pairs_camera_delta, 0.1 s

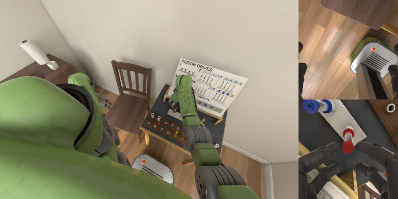R 196 39 827, 0 55 83, -91 35 -23, 22, tips 18 -19 146, 18 19 146, -18 19 146, -18 -19 147. L -338 50 740, 0 55 84, 100 -4 2, 126, tips 18 74 147, 18 -74 147, -18 -74 147, -18 74 147. Base. Camera 831, 0 -55 -84

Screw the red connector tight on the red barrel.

R: position x=-2 y=+0 z=+0 rotation rx=-0.1 ry=-2.0 rz=-3.1 grip=+1 thumb thumb_x=+0 thumb_y=+0 thumb_z=+0 index index_x=+0 index_y=+1 index_z=+0 middle middle_x=+0 middle_y=+0 middle_z=+0 ring ring_x=+0 ring_y=+0 ring_z=+0 | L: position x=+0 y=+0 z=+0 | base forward=+0 left=+0 turn_left=+0.0
